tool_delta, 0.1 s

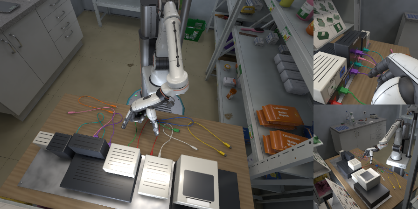R -43 684 324, -9 87 -48, -98 1 19, 100, tips 21 -16 175, 21 148 176, 9 62 106, -14 57 94, -31 55 85. Base. Camera 810, 5 82 57, 100 -5 0

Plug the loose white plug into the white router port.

R500498500500500499497t500504501i500497501m500500500r500500500l501501500 B500500500
